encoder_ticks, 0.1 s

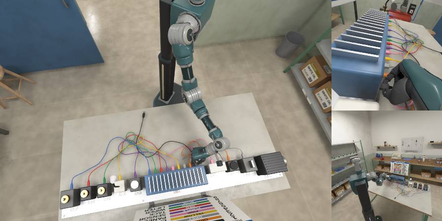R joints 27 17 29 62 -42 -94 126, 438 -585 55, 18 -36 -91, -90 -43 0, 1, tips 9 35 123, 16 58 126, 7 45 63, -10 43 56, -22 42 51. Torso joints 806. Base. Camera 329 -775 1142, -19 34 -92, 86 51 1
2358,2247,2379,2750,1565,974,3480,1,9,35,123,16,58,126,7,45,63,-10,43,56,-22,42,51,806,0,0,2048

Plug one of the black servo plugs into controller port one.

2354,2245,2379,2759,1565,972,3477,0,8,35,123,16,59,126,7,45,62,-10,43,55,-22,41,51,806,0,0,2048
